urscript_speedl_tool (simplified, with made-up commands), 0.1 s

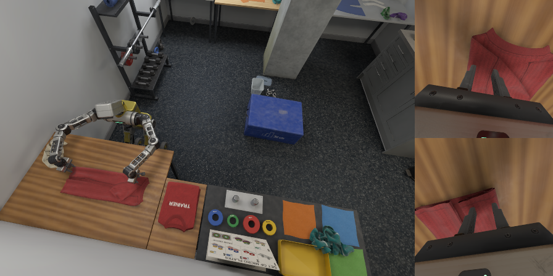R -1114 1484 509, 0 100 0, 17 0 99, 36. L -542 1475 419, 0 100 0, -17 0 -99, 36. Base. Camera 2361, 2 87 49, 100 -2 0

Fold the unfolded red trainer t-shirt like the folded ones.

right: speedl(in_tool([0.001, 0.016, 0.064, 0.00, 0.00, 0.00]), a=5)
right: rq_move(172)
left: speedl(in_tool([0.025, -0.035, 0.102, 0.00, 0.00, 0.00]), a=5)
left: rq_move(172)
set_base([0.000, 0.000, 0.00])
